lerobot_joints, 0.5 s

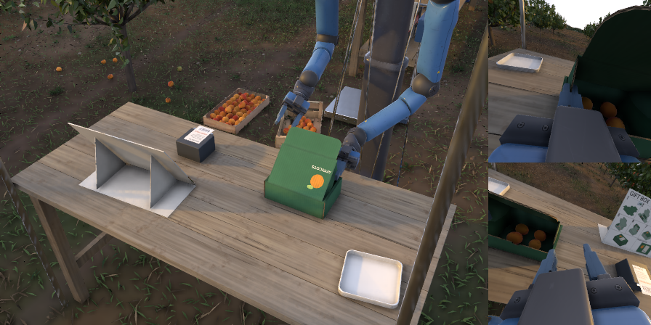R joints -16 -30 119 -20 -25 -9, 443 -149 192, 90 10 -42, 31 -83 47, 53. L joints -33 -9 75 -109 -43 122, 512 105 112, 99 12 -10, 13 -99 5, 3. Torso joints 798. Base. Camera 1661 604 1120, -62 -49 -61, -60 80 -3
{"right_j1.pos": -15.6, "right_j2.pos": -29.8, "right_j3.pos": 118.7, "right_j4.pos": -20.3, "right_j5.pos": -25.4, "right_j6.pos": -8.8, "right_grip.pos": 56, "left_j1.pos": -33.0, "left_j2.pos": -9.2, "left_j3.pos": 75.0, "left_j4.pos": -108.8, "left_j5.pos": -42.7, "left_j6.pos": 122.5, "left_grip.pos": 3, "t1.pos": 798.4, "forward.pos": 0.0, "left.pos": 0.0, "turn_left.pos": 0.0}

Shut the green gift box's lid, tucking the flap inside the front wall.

{"right_j1.pos": -17.6, "right_j2.pos": -24.0, "right_j3.pos": 128.6, "right_j4.pos": -11.5, "right_j5.pos": -49.5, "right_j6.pos": -36.9, "right_grip.pos": 56, "left_j1.pos": -32.9, "left_j2.pos": -9.2, "left_j3.pos": 75.2, "left_j4.pos": -108.1, "left_j5.pos": -42.5, "left_j6.pos": 122.2, "left_grip.pos": 4, "t1.pos": 798.3, "forward.pos": 0.1, "left.pos": 0.0, "turn_left.pos": 0.0}
